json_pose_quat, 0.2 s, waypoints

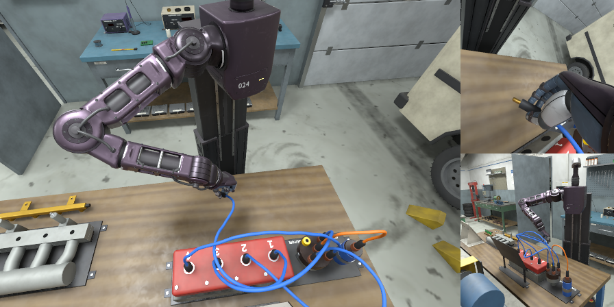R 273 -192 176, 20 -11 -97, -31 94 -17, 10, tips 12 26 104, 21 48 105, 5 48 104, -9 36 47, -18 35 43. Base. Camera 586 -334 803, -56 31 -77, 49 87 -1
{"arm": {"position": [0.273, -0.192, 0.176], "rotation": [0.089, -0.162, 0.980, -0.071], "gripper": 0.010, "thumb": [0.012, 0.026, 0.104], "index": [0.021, 0.048, 0.105], "middle": [0.005, 0.048, 0.104], "ring": [-0.009, 0.036, 0.047], "little": [-0.018, 0.035, 0.043]}, "base": [0.000, 0.000, 0.000]}

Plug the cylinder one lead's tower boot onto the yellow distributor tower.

{"arm": {"position": [0.312, -0.153, 0.187], "rotation": [0.150, -0.134, 0.977, -0.066], "gripper": 0.000, "thumb": [0.013, 0.038, 0.101], "index": [0.019, 0.041, 0.103], "middle": [0.005, 0.045, 0.102], "ring": [-0.009, 0.035, 0.047], "little": [-0.018, 0.034, 0.043]}}
